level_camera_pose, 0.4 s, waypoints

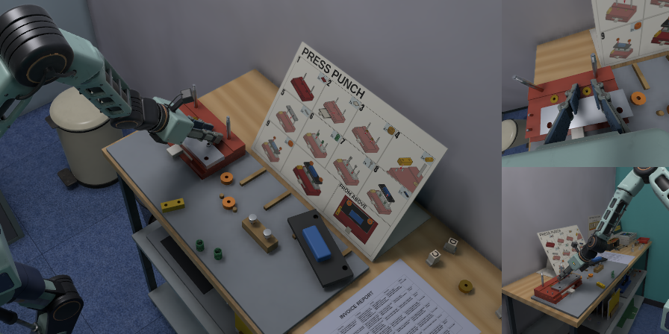R -101 1047 992, 56 71 44, 62 0 -78, 28. Base. Camera 1117, 0 76 64, 100 0 0
R475762498556571544562500422028 B500500500

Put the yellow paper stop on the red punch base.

R472756495560571537553500415068
